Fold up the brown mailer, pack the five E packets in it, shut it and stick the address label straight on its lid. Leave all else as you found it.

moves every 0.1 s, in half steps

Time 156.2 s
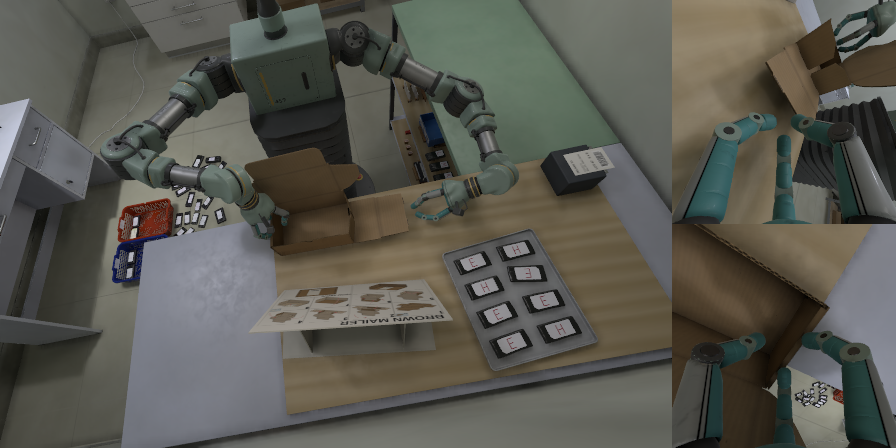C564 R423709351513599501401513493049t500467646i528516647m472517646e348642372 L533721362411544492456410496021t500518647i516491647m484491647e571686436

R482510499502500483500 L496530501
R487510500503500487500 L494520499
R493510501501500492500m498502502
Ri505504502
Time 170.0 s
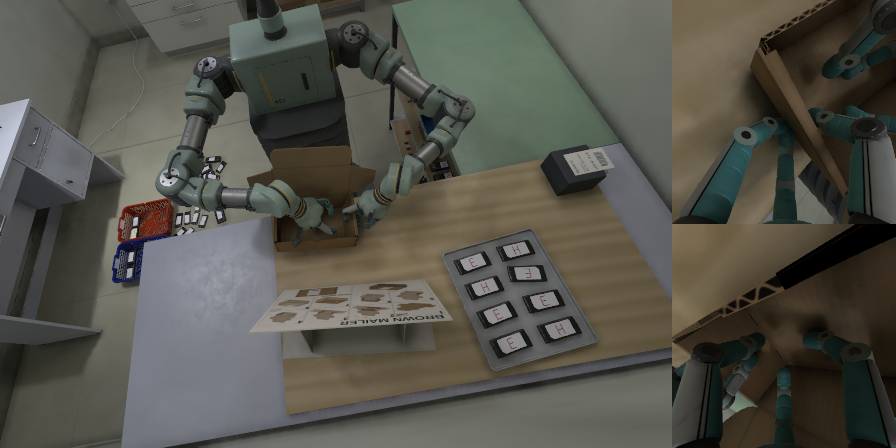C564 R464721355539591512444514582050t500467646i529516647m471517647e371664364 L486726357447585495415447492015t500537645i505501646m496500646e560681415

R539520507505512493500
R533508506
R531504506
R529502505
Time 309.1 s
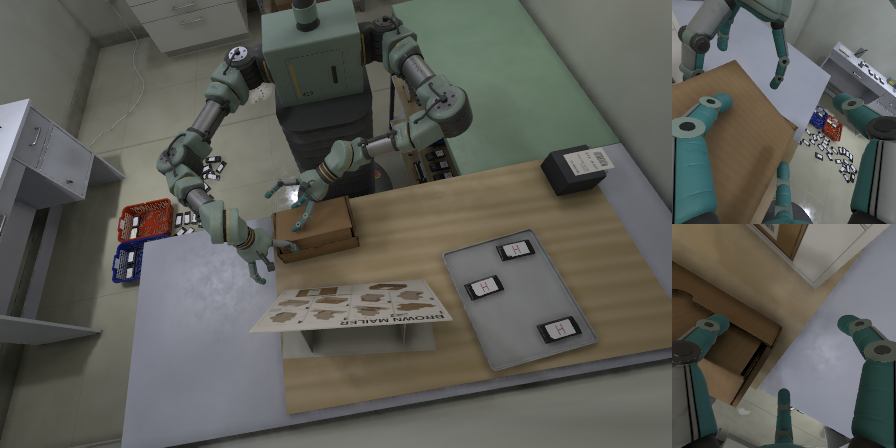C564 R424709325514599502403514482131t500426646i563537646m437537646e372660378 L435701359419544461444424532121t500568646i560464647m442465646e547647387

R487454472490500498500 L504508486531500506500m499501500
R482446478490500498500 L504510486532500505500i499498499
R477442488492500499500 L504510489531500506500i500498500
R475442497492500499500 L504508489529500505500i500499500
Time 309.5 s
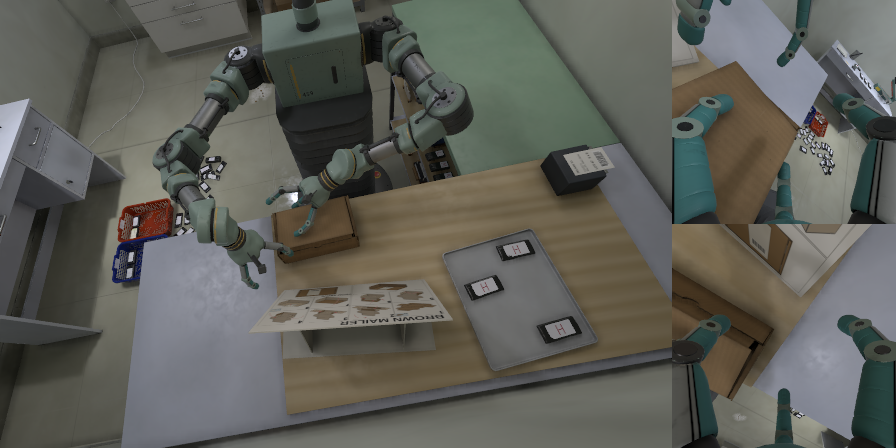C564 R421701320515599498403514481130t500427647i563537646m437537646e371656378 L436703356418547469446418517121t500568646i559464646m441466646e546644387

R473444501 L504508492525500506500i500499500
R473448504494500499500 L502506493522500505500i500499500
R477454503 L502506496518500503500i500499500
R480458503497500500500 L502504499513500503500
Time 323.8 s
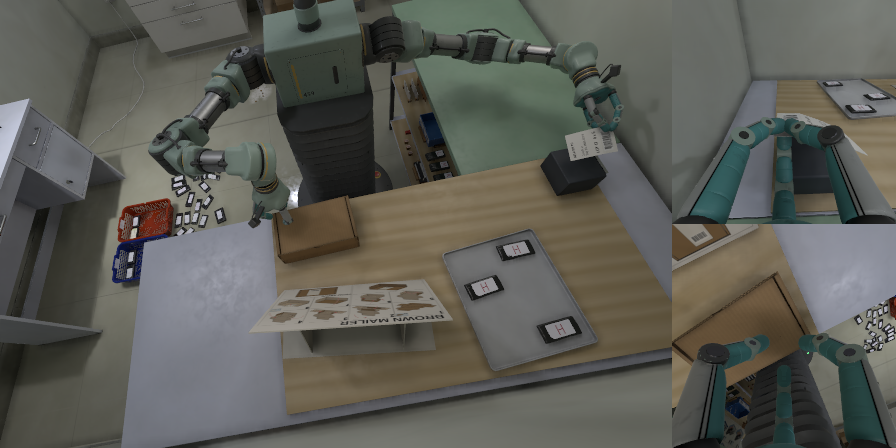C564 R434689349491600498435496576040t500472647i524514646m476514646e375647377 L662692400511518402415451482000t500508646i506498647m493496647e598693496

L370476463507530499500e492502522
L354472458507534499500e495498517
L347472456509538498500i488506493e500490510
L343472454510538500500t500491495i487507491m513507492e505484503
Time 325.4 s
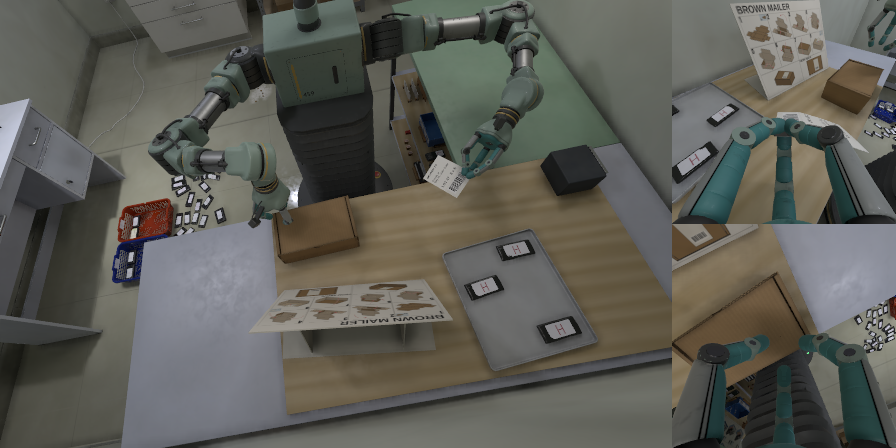C564 R434689349491600498435496576040t500472647i524514646m476514646e376646377 L560685366438537431424450542000t500508646i506498647m493496647e608659476

L340502441510538500500e487438344
L340502444509536498500t500491495i486507491m513507492e475452341
L339502447507534499500t500493497i489505494m510505494e463460342
L339506450507532499500t500492496i488506492m512506493
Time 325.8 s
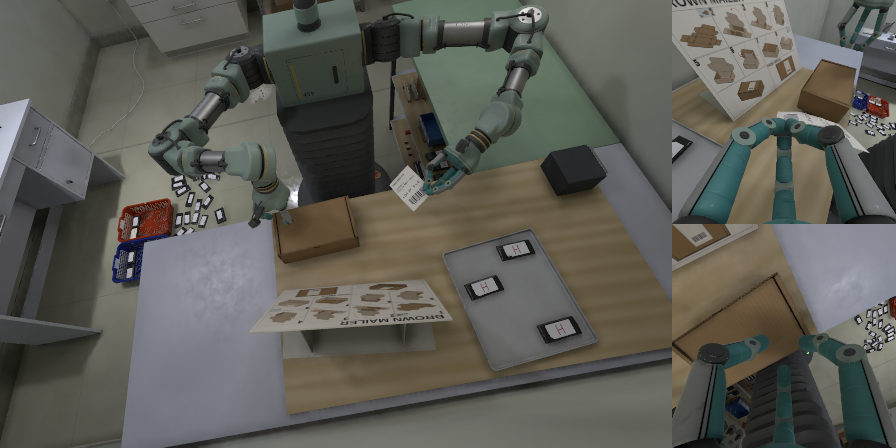C564 R434689349491600498435496576040t500472647i524514646m476514646e376646377 L533686356425541448434448555000t500508646i506498647m493496647e605649451

L338508455507530499500t500493496i489505493m510505493
L337510459507528499500t500493496m511506494
L336514465506524501500t500492496i488506493m512506493
L336516468504524499500t500493497i489505494m511506494e411494364
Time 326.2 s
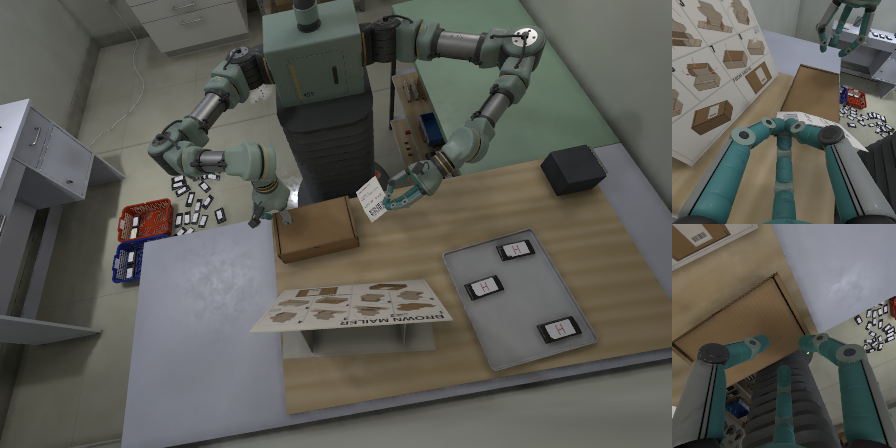C564 R434689349491600498435496576040t500472647i524514646m476514646e376646377 L506688349417543464444446563000t500508646i506498647m493496647e595646427

L337516469504522499500t500492496i488506493m511506493
L345514470504522499500t500493496i489505493
L355514473503520500500t500492496i488506493m512506493
L377512478503516500500m511506493
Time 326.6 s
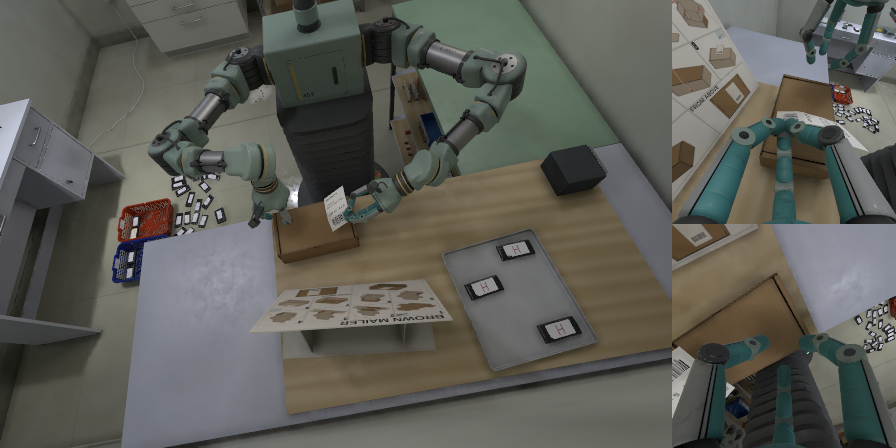C564 R434689349491600498435496576040t500472646i524514646m476514646e376646377 L480691344414544476452444568000t500508646i506498647m493496647e579646407

L401510482503514500500
L429506488t500493496i489505493m511506494
L454502494500506500500
L476500499
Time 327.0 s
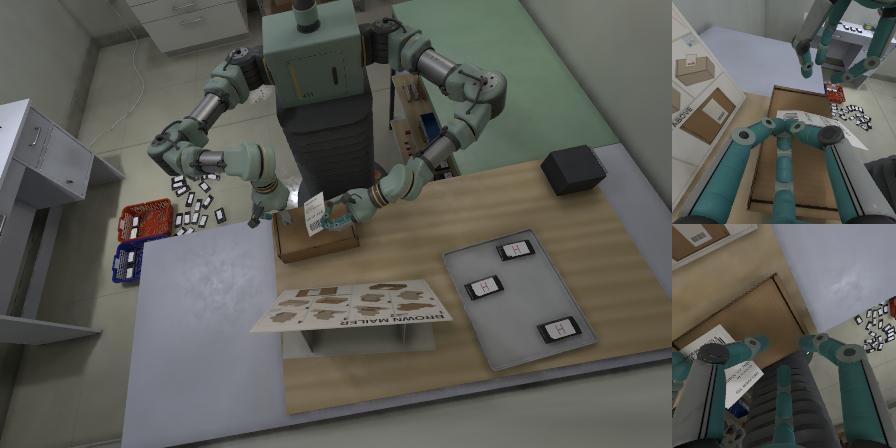C564 R433689349491600498435496576040t500472647i524514646m476514646e376646377 L466693341412545482457443570000t500508646i506498647m493496647e568648398

L490498500
hold
hold
hold
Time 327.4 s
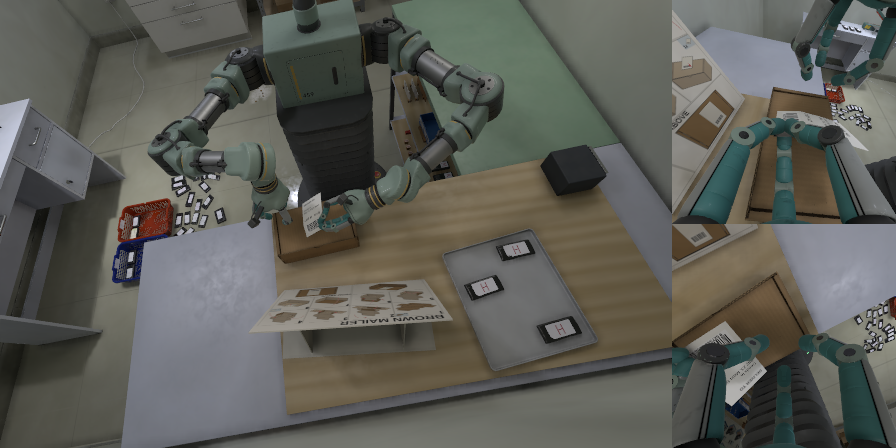C564 R434689349491600498435496576040t500472647i524514646m476514646e376646377 L464693341412545483457443570000t500508646i506498647m493496647e567649397

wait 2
L503498503
hold
L503498503
hold
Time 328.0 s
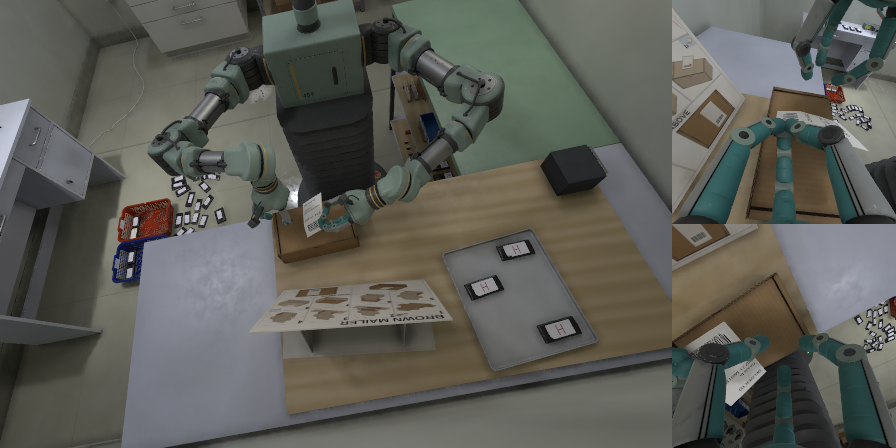C564 R434689349491600498435496576040t500472647i524514646m476514646e376646377 L465693341412545483457443570000t500508646i506498647m493496647e567649397

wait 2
R503498503 L500502503
R505502503 L503510503501498502500
R511506504 L503520503
R515510503 L503528503504496502500
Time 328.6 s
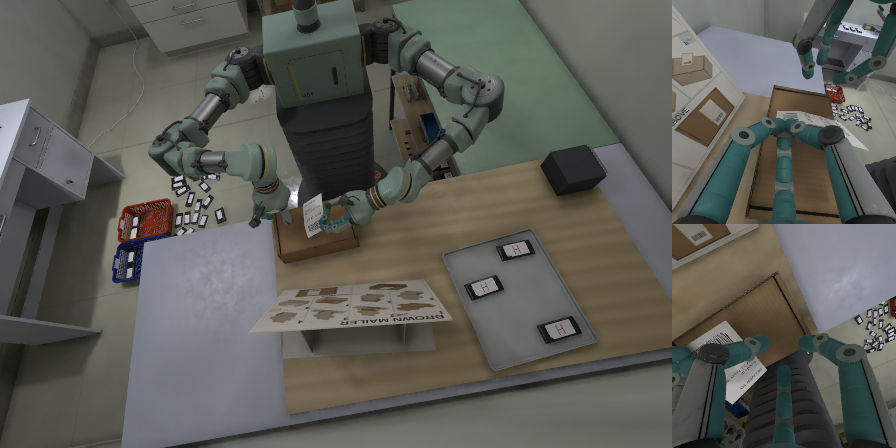C564 R434690349491600498435496576040t500472647i524514646m476514646e376647377 L465695341412544482457443570000t500508646i506498647m493496647e568650398

R524516504 L501530504
R529520505 L503530503e497520497
R536526507 L501526504
R539530507 L500520503500498500500
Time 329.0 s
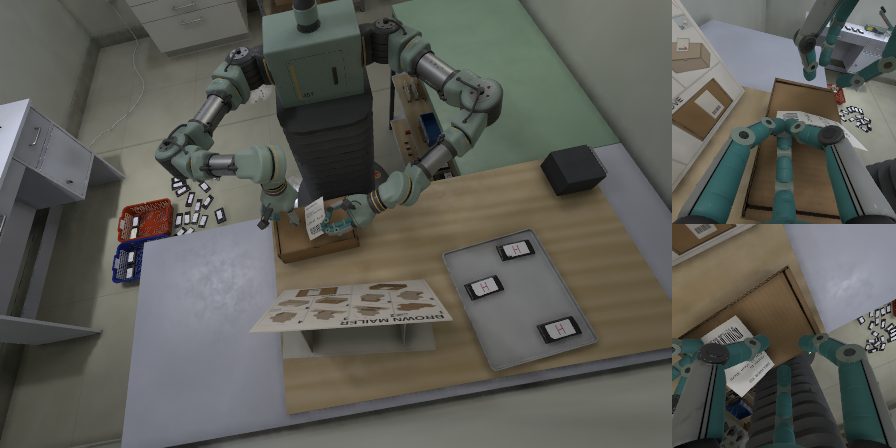C564 R439693349491600498435496576040t500472647i524514646m476514646e380649375 L466700341412544482457441568000t500508646i506498647m493496647e568653397

R542532507 L500514503
R543532506 L500508503
R532534505
R521534504
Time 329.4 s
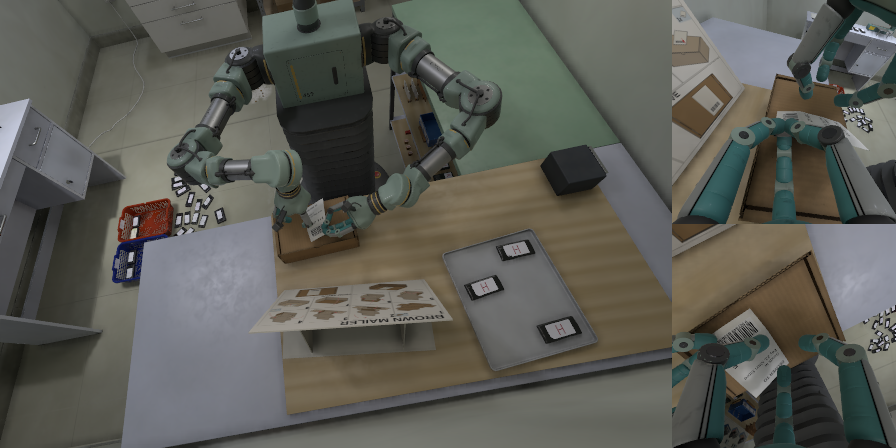C564 R446699350491600498435496576040t500472647i524514646m476514646e385653373 L466702341412544481456441568000t500508646i506498647m493496647e568655397

R508532504
R504528505
R501524504
R500520503
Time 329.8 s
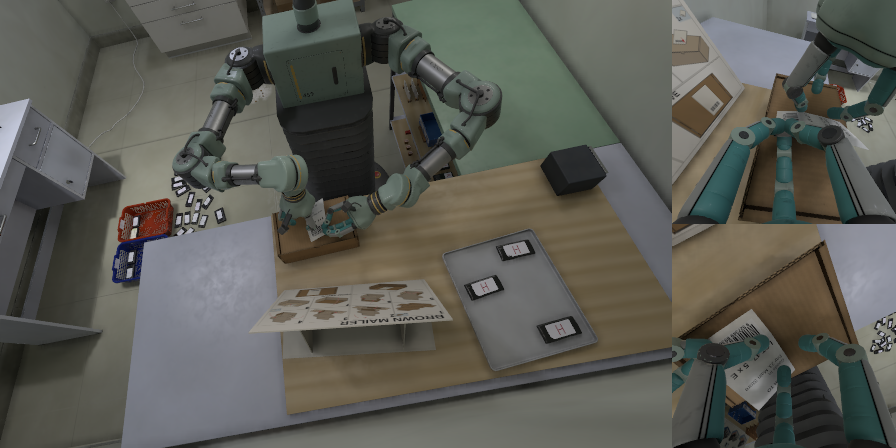C564 R447704350491600498435496576040t500472647i524514646m476514646e386657373 L466702341412544481456441568000t500508646i506498647m493496647e568655397

R501514502
R500508500
R500504503
hold
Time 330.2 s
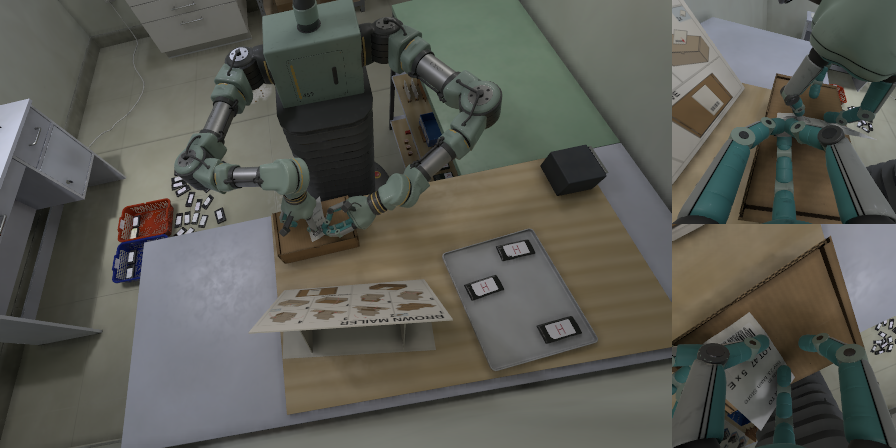C564 R447707350491600498435496576040t500472646i524514646m476514646e386659373 L466702341412544481456441568000t500508646i506498647m493496647e568655397

hold
hold
R500502503 Lt500495497i492504495m508504495
R500508503 Lt500498499i497501498m503501498
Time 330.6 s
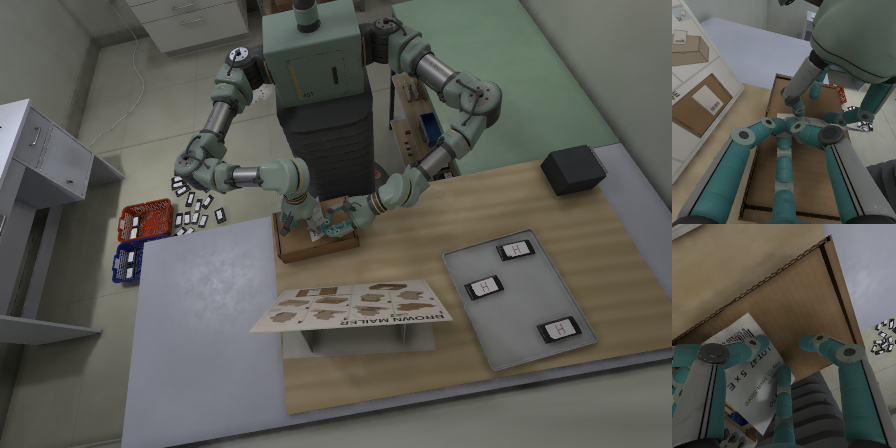C564 R447707350491600498435496576040t500472646i524514646m476514646e386659373 L466702341412544481456441568000t500508646i506498647m493496647e568655397

R500512503 L500498503t500501500i501500500m499500500
R498514501 Lt500502500i502499500m498499500
R498512501 L503498503t500503500i502498500m497499500
R498510501m500500501 L508498504t500504500i503497500m497498500
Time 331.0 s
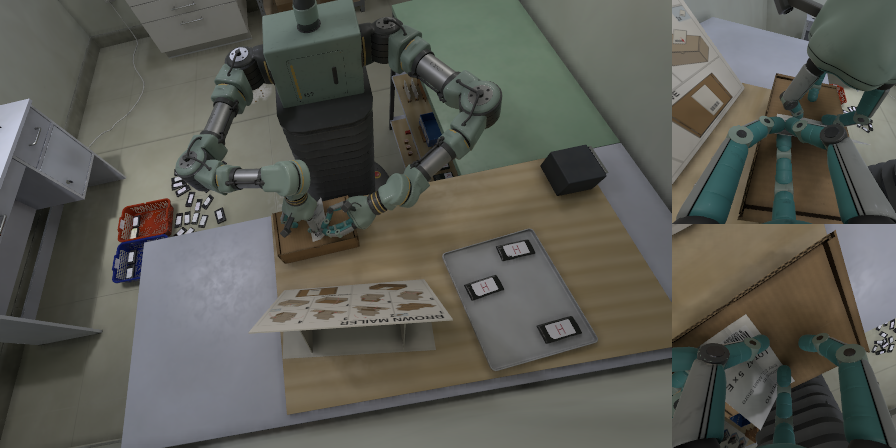C564 R447709350492600498435496576039t500472646i524514646m476514645e386660373 L466703341412544481456441568005t500510646i508497647m490494648e568655397

R498510501 L521496507t500507500i509493499m493496499
L535496508i508495499
Rm499500502 L546492509t500504500i505497500m495498498
Rt500499501m498501502 L556486512
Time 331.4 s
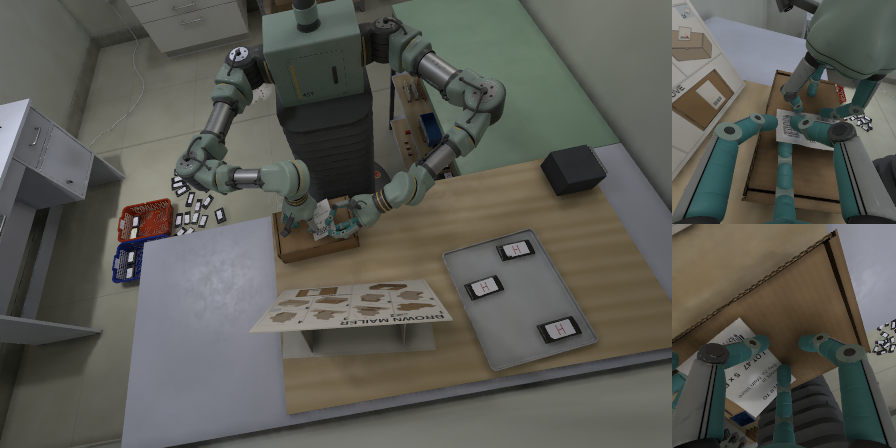C564 R447709350492600498435496576038t500472646i524514646m478513645e386661373 L470702342412544481456441568021t500517646i515491646m481490647e571655400

L566472519m501499498
Rm496502503 L577456525m502500499
Rm495502503 L583440530
L583430533m502500500e556464560
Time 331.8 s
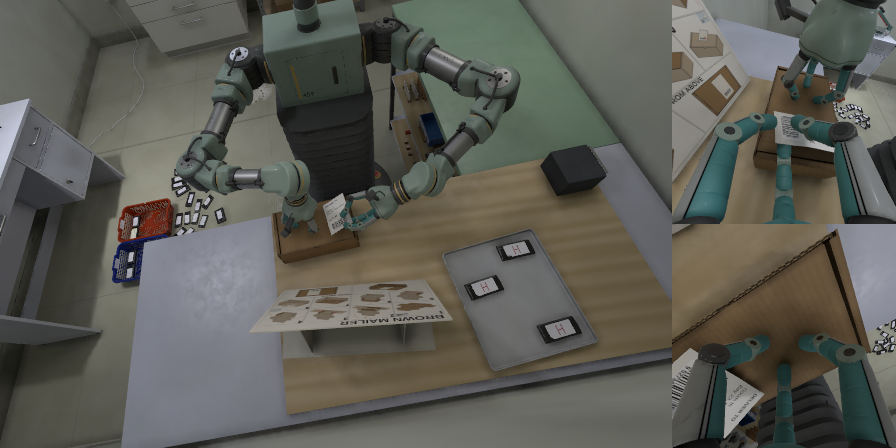C564 R447709350492600498435496576037t500473647i524514646m478513646e386661373 L483696346412544481456441568021t500517646i516491647m483490645e580652408

Rm494503503 L576430531e547462555
Rt500498500 L565436527m502501501e536464548
Rm493503503 L548450521
Rm492503503 L533466515
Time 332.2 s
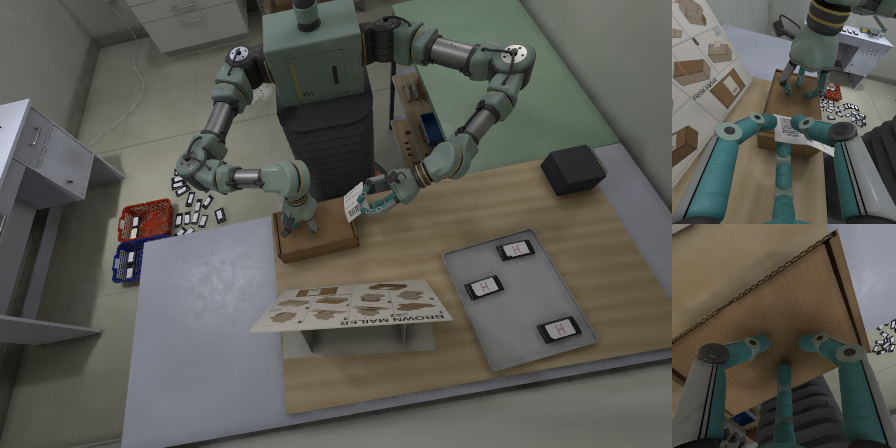C564 R447709350492600498435496576038t500472647i524514646m479513645e386661373 L495686350412544481456441568020t500517646i516491647m485490646e588646417

L516478507
Rm491504504
hold
Rm490504504 L498498501
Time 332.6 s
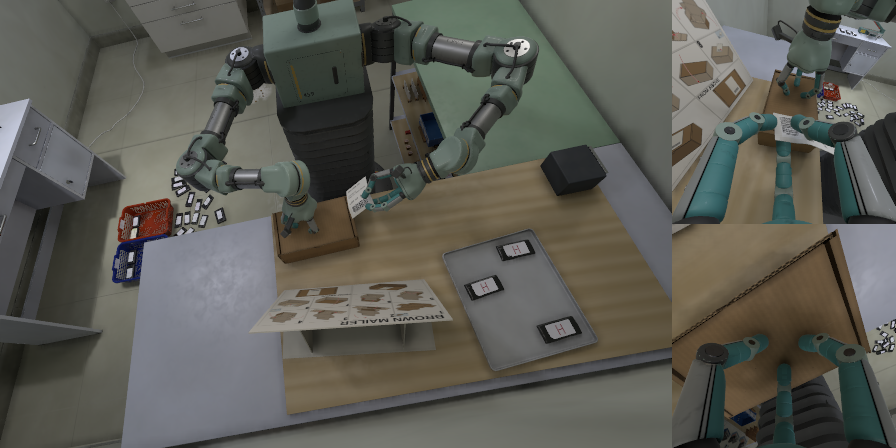C564 R447709350492600498435496576039t500471647i524514646m478513646e386661373 L497684351412544481456441568019t500517646i516491647m485491646e589645419

Rt500501500
Rm489505504 Lm499501501
hold
Rm488505504 L497498503
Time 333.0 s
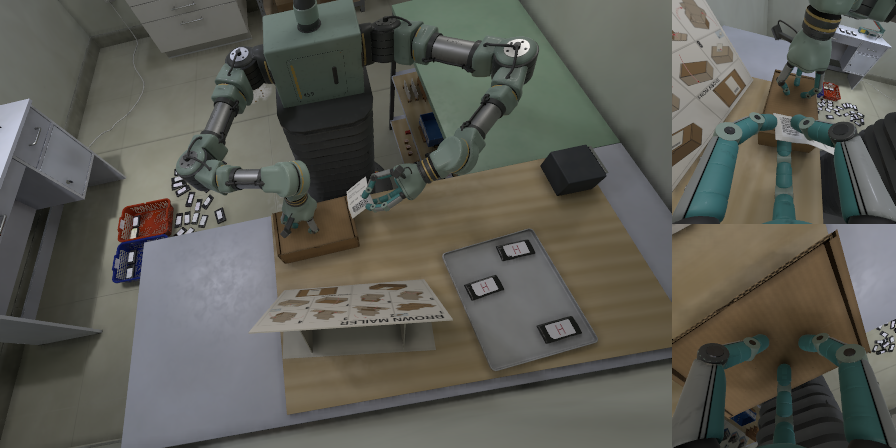C564 R447709350492600498435496576038t500472647i524514646m478513646e386661373 L497684351412544481456441568020t500517646i516491647m484491647e589645419

L496498501
Rm487505504
Rm487506504 L496498501m500499499
hold
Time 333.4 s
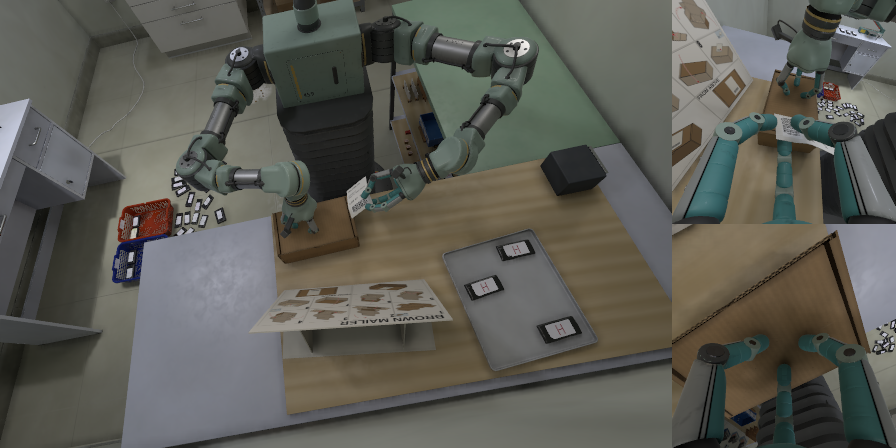C564 R447709350492600498435496576038t500472647i524514646m478513646e386661373 L497684351412544481456441568020t500517646i516491647m484492647e589645419

Rm486506504
Rm486506505
hold
R498504504m485506505 Lt500496500i496502500
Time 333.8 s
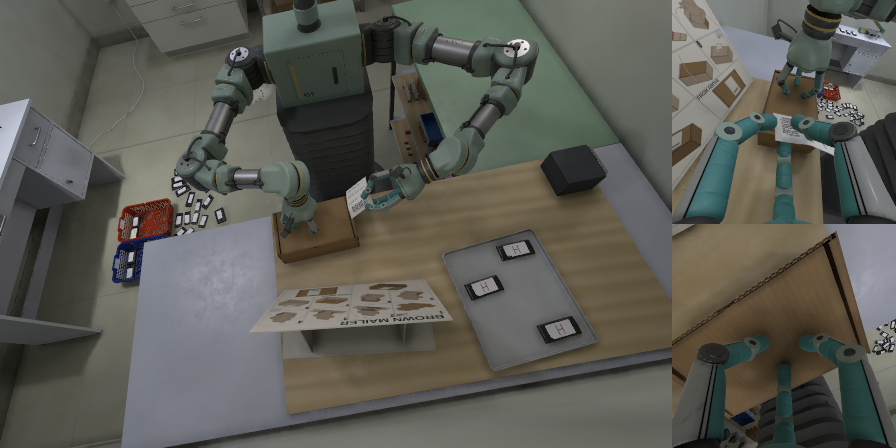C564 R447709350492600498435496576039t500472647i524514646m477513646e386661373 L497684351412544481456441568020t500517646i515491647m484491646e589645419

R498496504 L496498501
R495480504 L493498501t500496500i495502500
R490460503m486506503 L490498500t500496500i495503500
R476442502 L486500498t500496500i495503500
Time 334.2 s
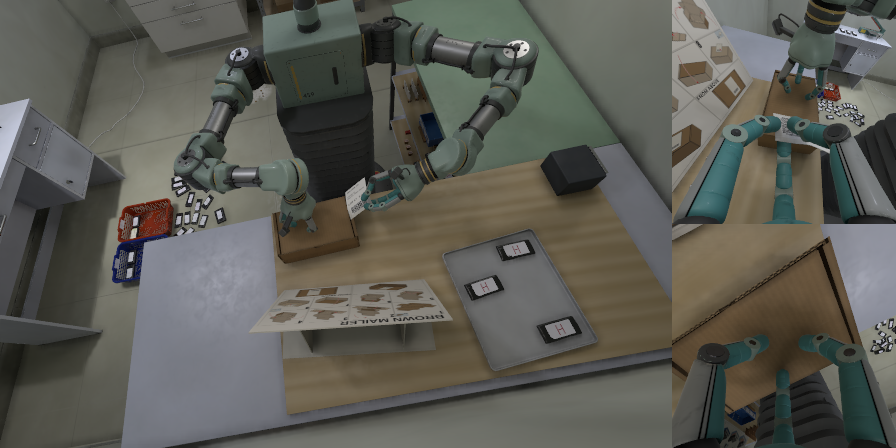C564 R446705350491600498435496576048t500472647i524514646m464519650e386659373 L496684351412544481456441568012t500512646i510494647m484491646e589645418

R462432500m507498498 L483500498t500496500i495503499
R450432499m511495497e466458512 L472500494t500496500i495503499
R446436497m511495497e463460514 L454502488500502500500t500496500i496503500
R451444496e467468514 L437504482t500495500i497502500
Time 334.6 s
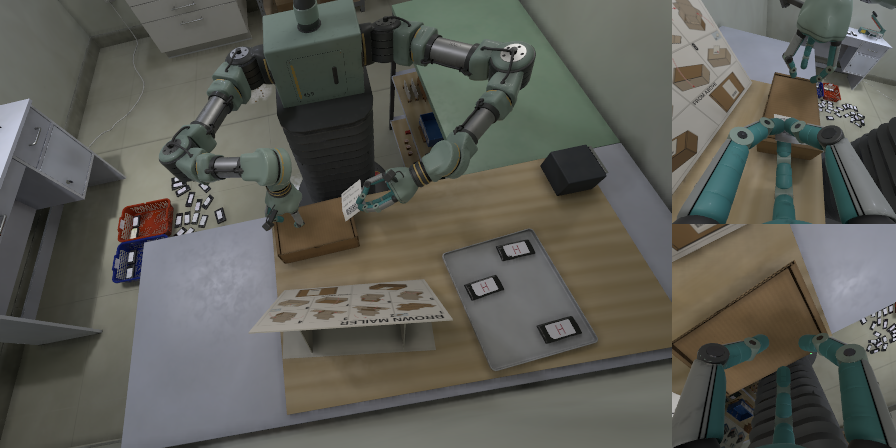C564 R439695349492600498435496576041t500472647i524514646m473515648e380651375 L491685349412544482456441568007t500508647i506496647m484491646e586645415

R462458497m503499499 L427506479501504502500t500498499i498502498m502501499
R474472500 L425508481t500498498i496503497m504502499
L428512481501502502500t500496498i495504497m505503499
L431518481501502502500
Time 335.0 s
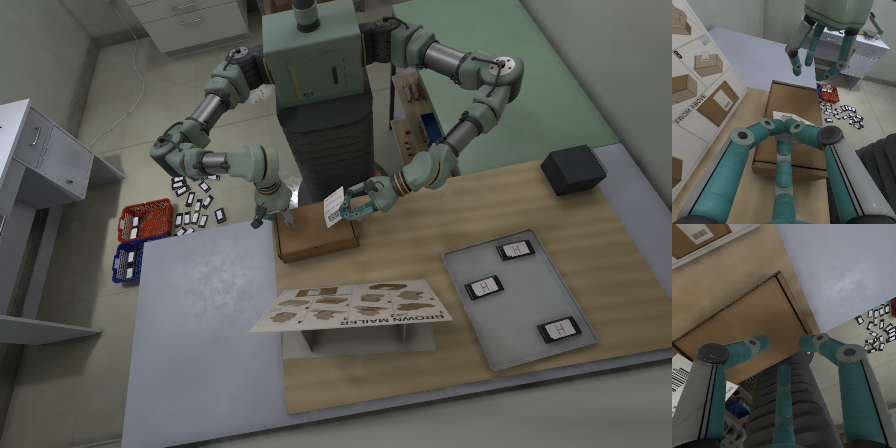C564 R435690349492600498435496576040t500472647i524514646m475514647e376647376 L479687345411543484458440568003t500507647i505496647m488493645e579646407

L434526481m503502499
L438532483500502500500i495504497
R498498501 L445534485500502500500t500496498
L456530489
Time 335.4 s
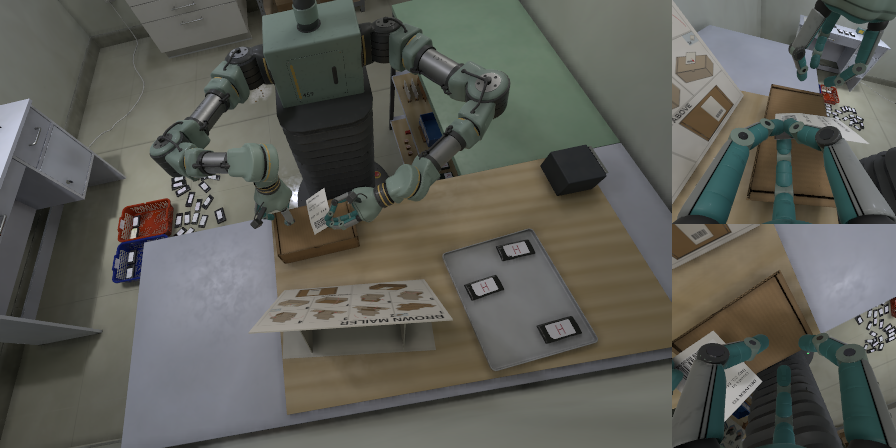C564 R435690349491600498435496576040t500472647i524514646m475514647e376647376 L469692342411543485459440569001t500507647i505496647m489494645e571649400

L468520492500502500500
L480510498t500497498
hold
L497500503
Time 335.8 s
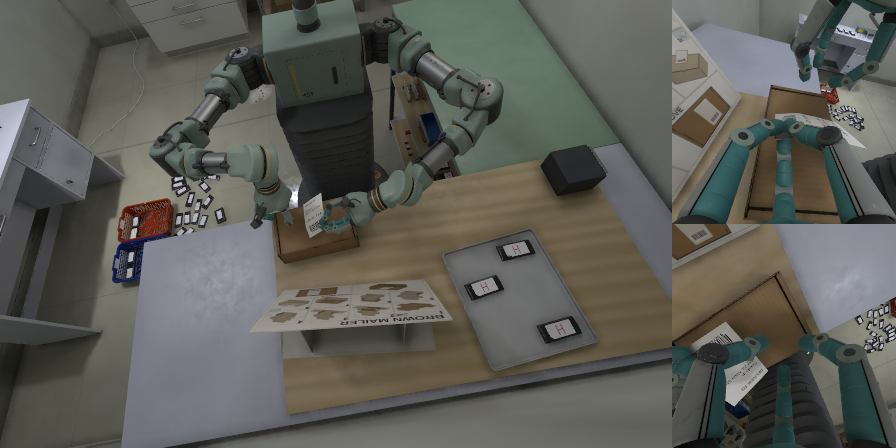C564 R435690349491600498435496576040t500472647i524514646m475514647e376647377 L465694341411543486460440569002t500507646i505496647m489494645e567652397

Li496504497
Li496503497
Lt500497498
hold
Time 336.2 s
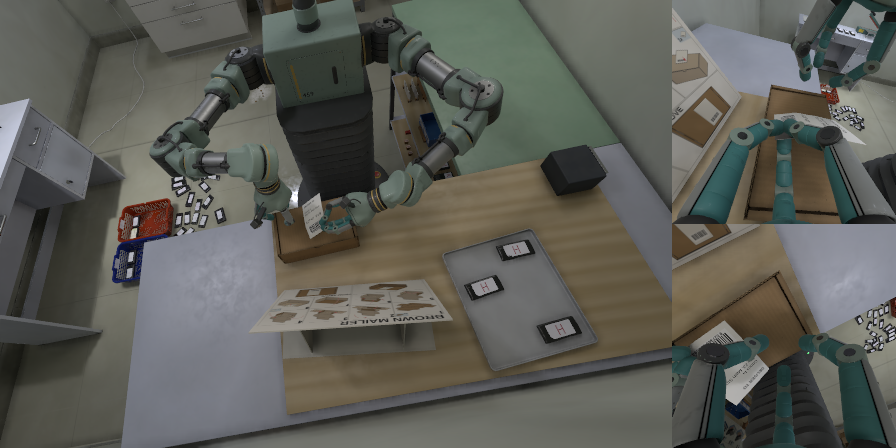C564 R435690349491600498435496576040t500472647i524514646m475514647e376647377 L465695341411543486460440569001t500507646i505495646m489494645e567652397

hold
R503498503 Lt500498499i496503498
L503496503
hold
hold
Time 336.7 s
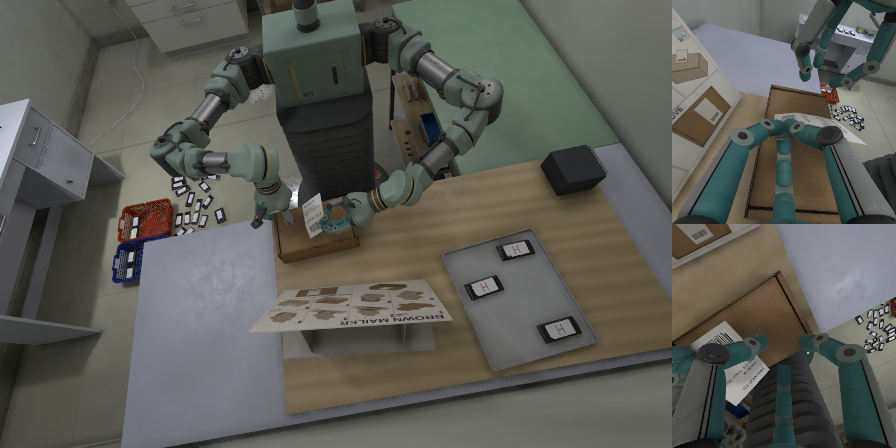C564 R435690349491600498435496576040t500472647i524514646m475514647e377647376 L466695341411543486460440569002t500507646i505495647m489494645e567652397

hold
hold
R503498503 L498502501498502501500
R504500505 L498506501
R509502505 L497516503497504503500
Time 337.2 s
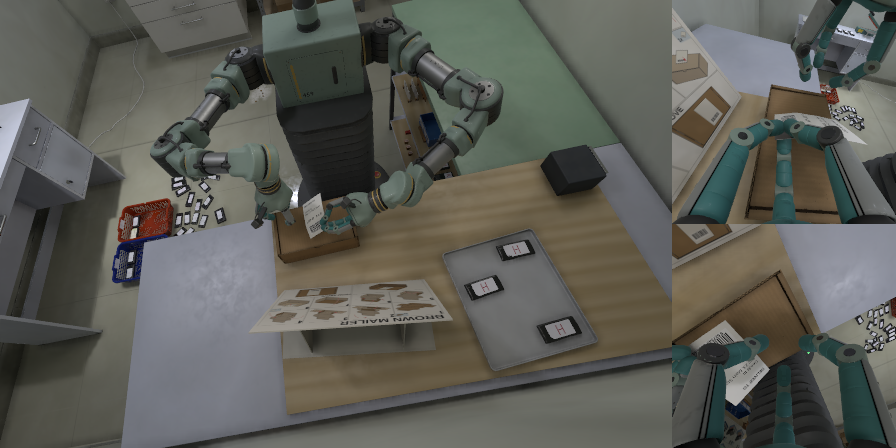C564 R435691349491600498435496576040t500472647i524514646m475514647e377647376 L466695341411543486460440569002t500507646i505495647m489494645e567653397

R513504507 L497522503496506501500i497502498e492528493
R520508512 L497526503496508501500e488528492
R524510514 L498524501t500498499
R531516516 L498520501498504501500
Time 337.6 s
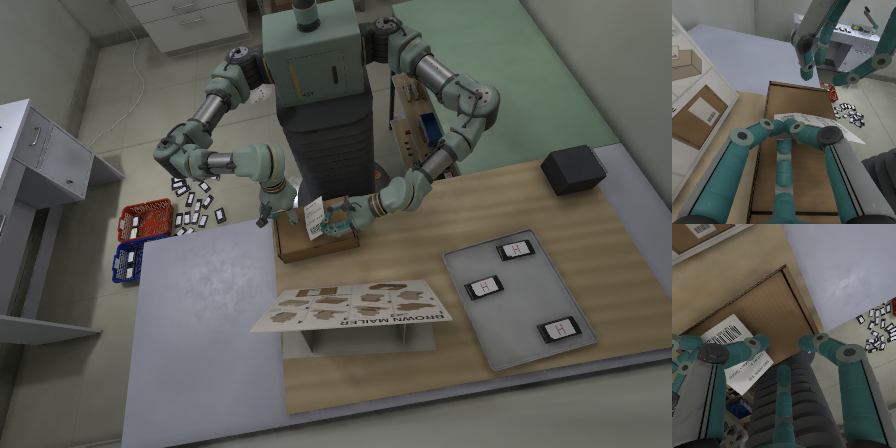C564 R438692350491600498435496576040t500472647i524514646m475514647e379649375 L465699341410542489463441572002t500507646i505495647m489494645e567657396

R537516517 L500514503497502500500
R538520518e528508490 L500510503495506497500
R537524517e527506492 L501506502490508490500
R531526513e527510492 L503504503487512487500
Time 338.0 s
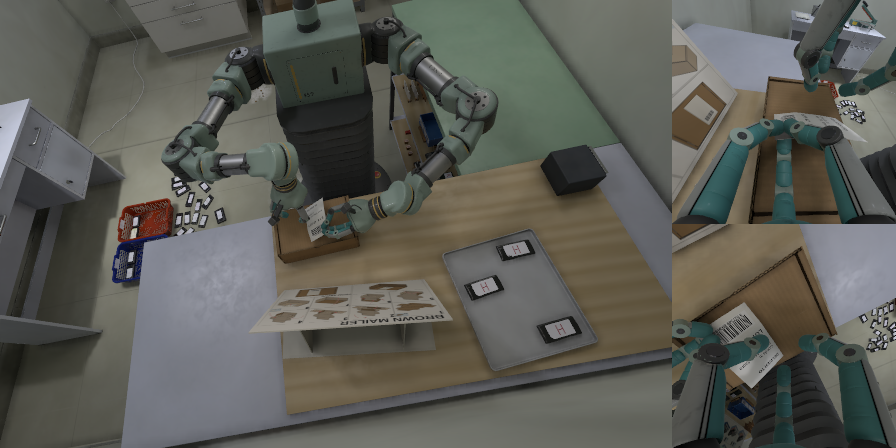C564 R444696353491600498435496576040t500472647i524514646m475514647e383650374 L465702341410543490465443575002t500507646i505495647m489494645e566658396

R526526510e522520492 L503502503486512486500
R519522508 L503504503486514483500
R514518504 L501504502487512484500t500499499
R511512504 L501502502487510487500
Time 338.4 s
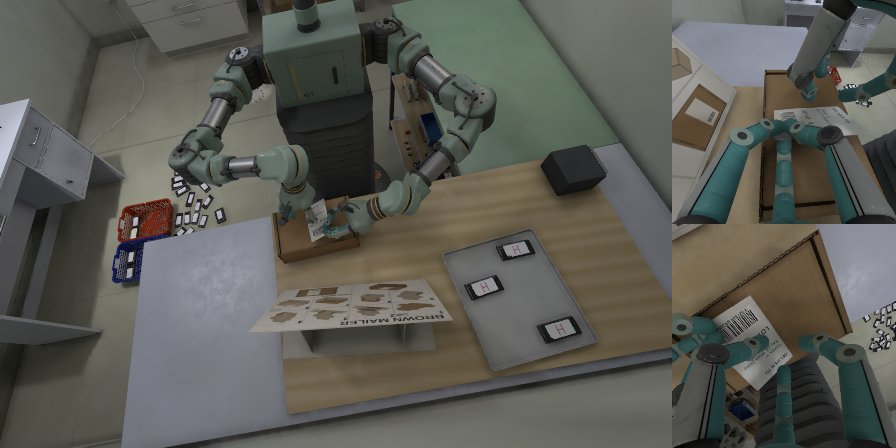C564 R448700354491600498435496576040t500472647i524514646m475514647e386653373 L466703341414550493466453581002t500507646i505495646m489494645e564654395

R507506502 L500502503490508490500
hold
L500498503497502497500
R500498503 Lt500498499
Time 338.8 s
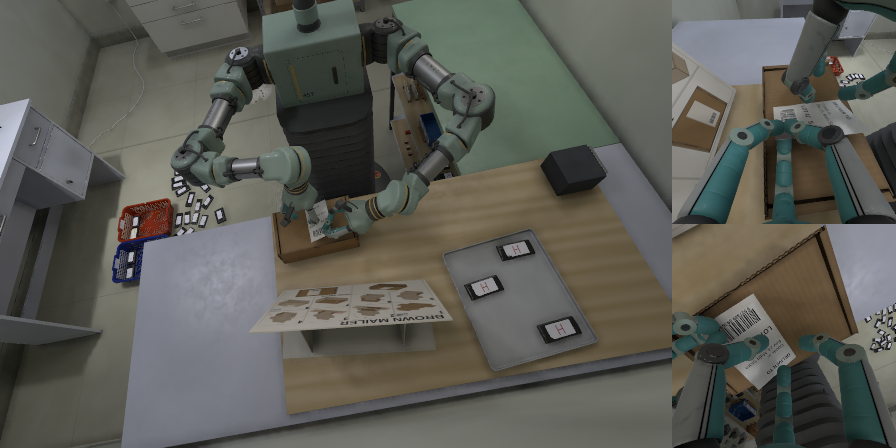C564 R449701354491600498435496576040t500472647i524514646m475514647e387654373 L466704341416553494467458584002t500508646i505495646m489494645e563653394

hold
hold
R500504503502500499500
R501510504502500496500
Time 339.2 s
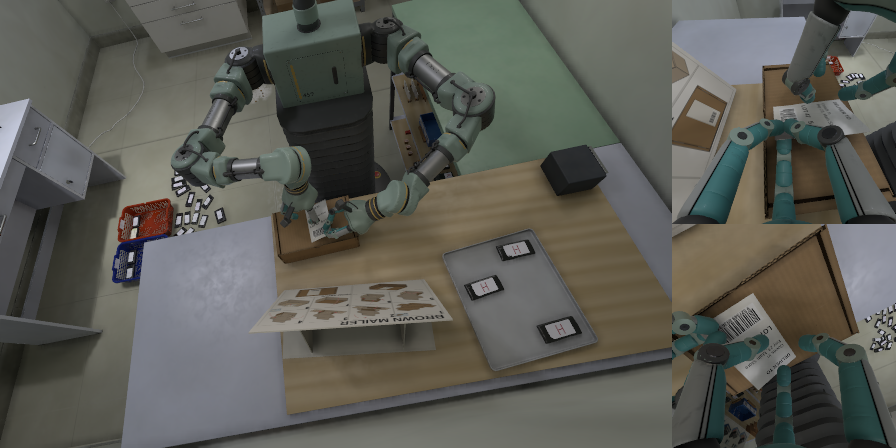C564 R449702354492600498435496576040t500472647i524514646m475514647e387654373 L466704341416554494467458584002t500508646i505495646m489494645e563653394

R501520504502500493500
R499526506501500492500
R499526506
R499526506
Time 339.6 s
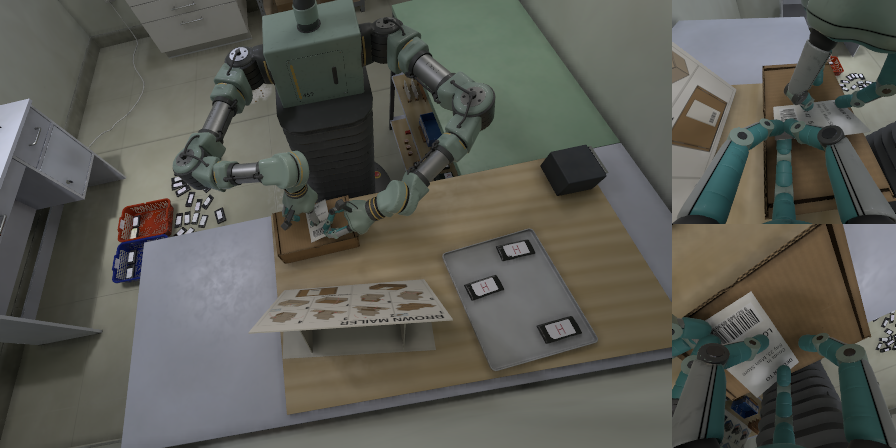C564 R449706354496600499435498576040t500472647i524514646m475514647e385658373 L466704341416554494467458584002t500508646i505495646m489494645e563653394

R500522503500500497500
R500522503
R500518503
R500512503
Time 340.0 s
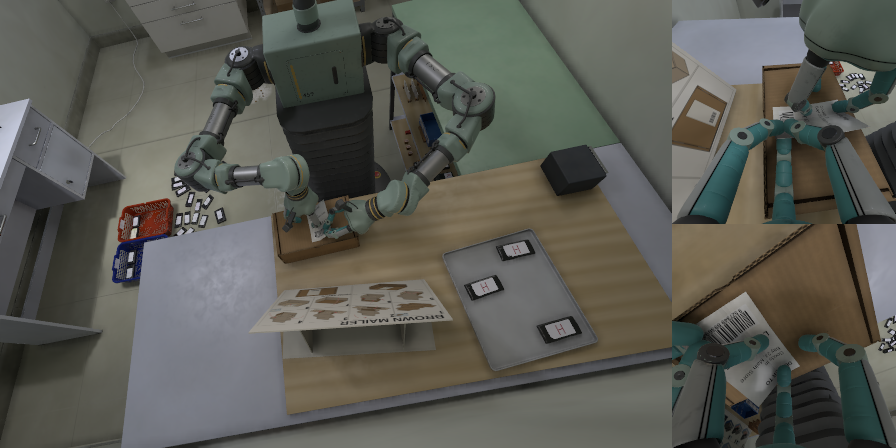C564 R450709355497600499435498576039t500472647i524514646m476514646e384661373 L466704341416554494467458584002t500508646i505495646m489494645e563653394

R498512501
hold
hold
hold
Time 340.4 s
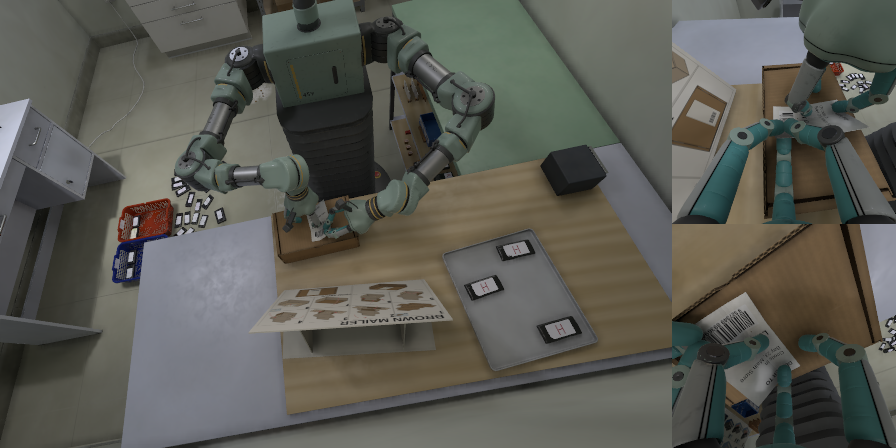C564 R450709355497600500435498576039t500472647i524514646m477514645e384662373 L466704341416554494467458584002t500508646i505495646m489494645e563653394

Rm498500502 Lt500501499i500500499m500501500
Lt500507500i506497500m498499501
Lt500510500i510494500m497499501
Lt500508501i509495501m497498502
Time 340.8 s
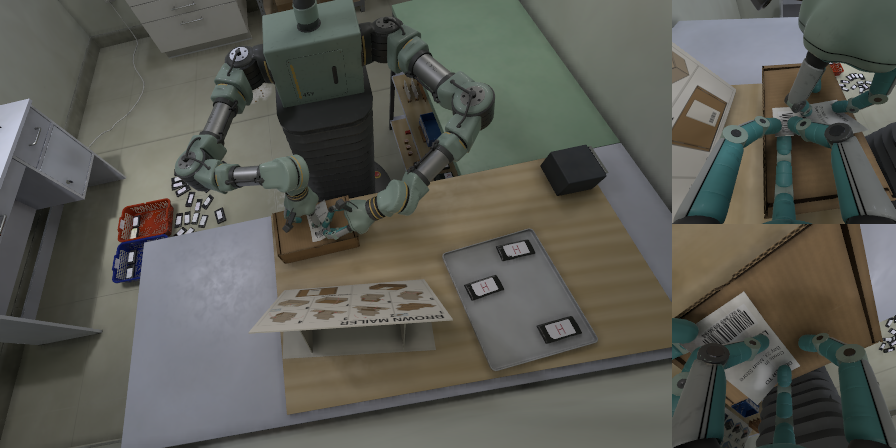C564 R450709355497600500435498576039t500472647i524514646m477514645e384662373 L466704341416554494467458584013t500515646i511492646m488493646e563653394

Rm497500503
Li502499500m498499501
Li500501500
L500498503t500499500i500501500
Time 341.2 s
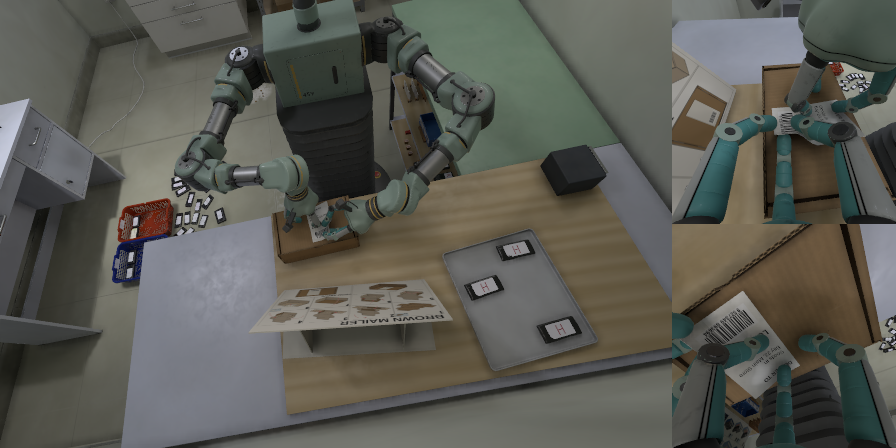C564 R450709355497600500435498576039t500472647i524514646m477514646e384662373 L466704341416554494467458584018t500518647i514491647m486492647e563653394

Rm496501503 L504498502
L508498504
L518496506t500499500i499501500
Rm495501503 L526496507
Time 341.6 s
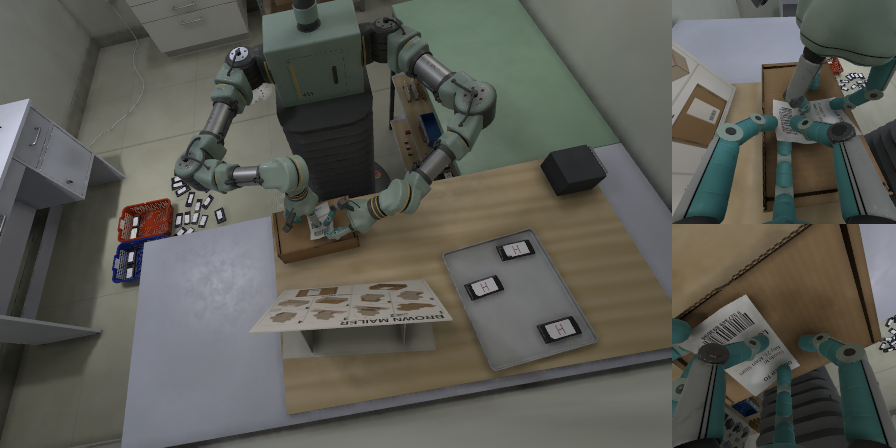C564 R450709355497600500435498576039t500472647i524514646m477513646e384662373 L468704342416554494467458584018t500516646i514491647m484492647e564653395

L533496506m501500500
Rm495502503 L538496506m502500499
L540492509m503500499
Rm495505503 L547484511m505499498
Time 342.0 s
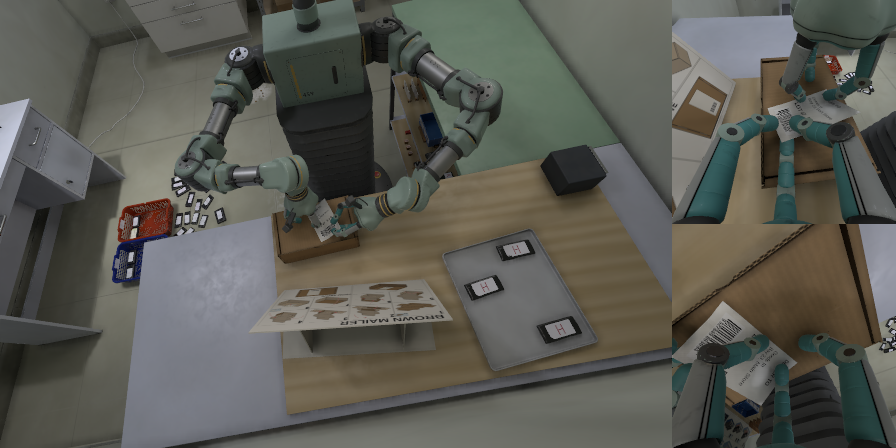C564 R450709354497600500435498576038t500472647i524514646m476510646e384662373 L473703343416553494467457584018t500516646i513492647m482494648e568653397

Rm495506504 L561468515
Rm494507504 L573452521m506497497e547468539
Rm494508504 L577436525m507497497
Rm494509503 L573424531m506497498
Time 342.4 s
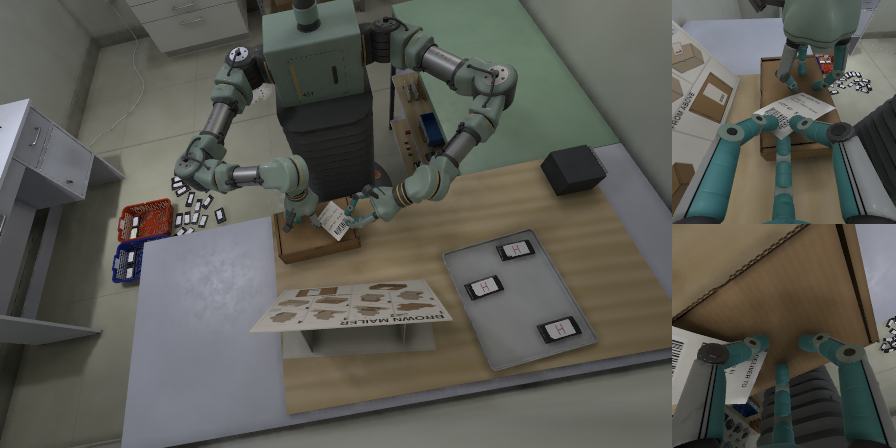C564 R450709354497600500435499576038t500472647i524514646m477511646e384662373 L485696346416553493467458584015t500516646i513492647m488491645e576649404

Rm493509503 L560424534
Rm493509503 L551430531
Rm492509503 L536446525
Rm492510504 L524464517m499500500
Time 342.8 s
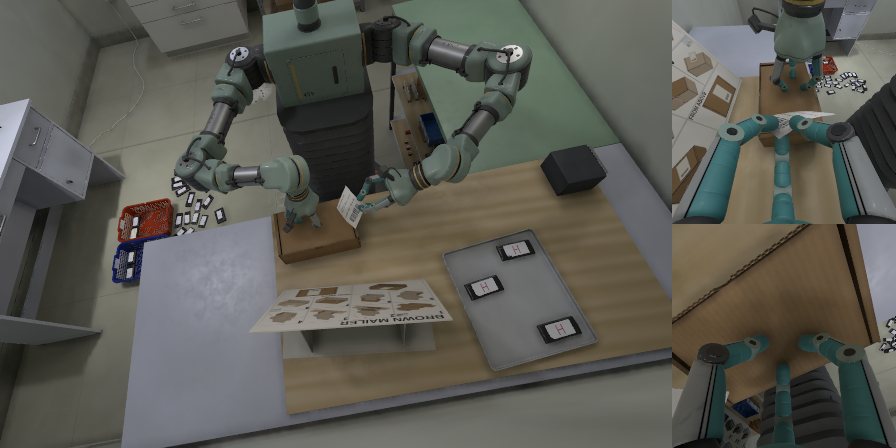C564 R450709354497600500435499576038t500472647i524514646m477512646e385662373 L494685351416553493467458584015t500516646i513492647m489491645e583643412

L512480511m499500501
Rm491511504 Lm498501501
Lm498501501
Rm491511504
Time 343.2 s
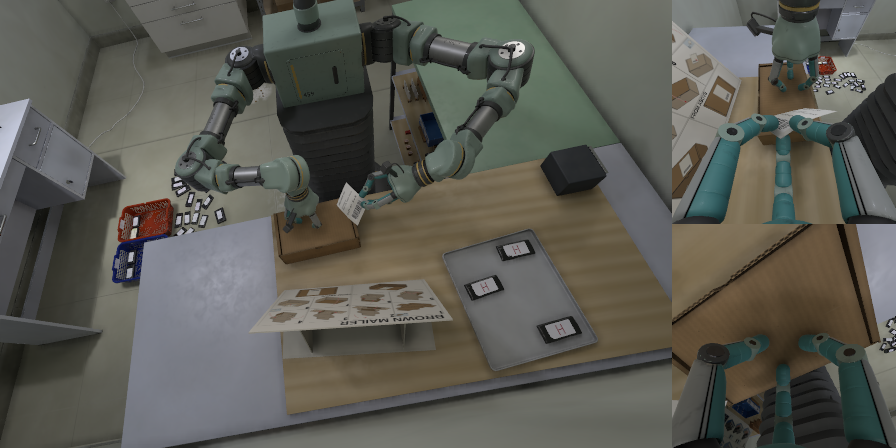C564 R450709354497600500435499576038t500472647i524514646m477512646e385662373 L495684352416554494467458584016t500516646i513492647m487492646e584642413

Rm491512504 Lm499501500
Rm491512504
Lm499500500
Rm490512504
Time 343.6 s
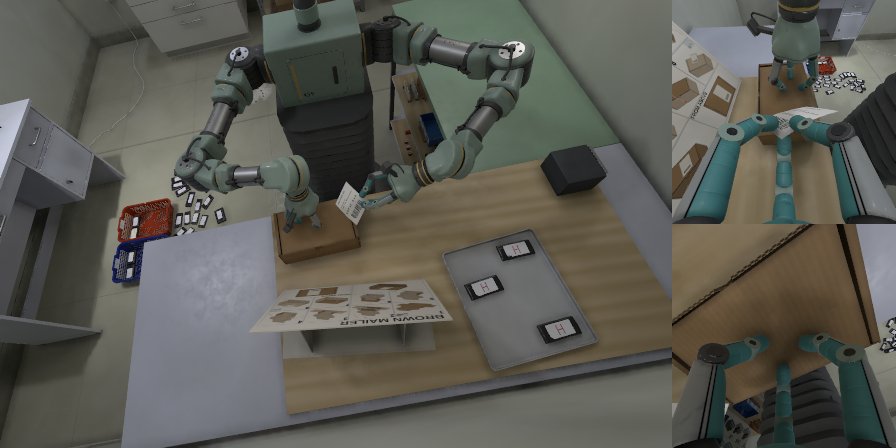C564 R450709354497600500435499576039t500472647i524514646m477513646e385662373 L495684352416553494467458584016t500516646i513492647m486492646e584642413

Rm490513504 L494496499
hold
hold
hold
